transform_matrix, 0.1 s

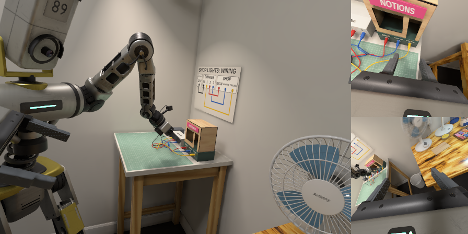R 370 -135 1090, 55 72 -43, 64 -69 -32, 110. L 319 508 941, 49 55 -68, 75 -66 0, 55. Base. Camera 704 -347 1256, -41 88 -21, 89 44 9
right matrix: 0.528 0.645 0.553 0.370 0.096 -0.692 0.715 -0.135 0.844 -0.324 -0.427 1.090; gripper: 0.110
left matrix: 0.450 0.748 0.488 0.319 0.509 -0.664 0.548 0.508 0.734 0.002 -0.679 0.941; gripper: 0.055
base: 0.000 0.000 0.000

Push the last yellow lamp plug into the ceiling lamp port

left matrix: 0.451 0.748 0.486 0.315 0.510 -0.663 0.548 0.504 0.733 0.001 -0.681 0.945
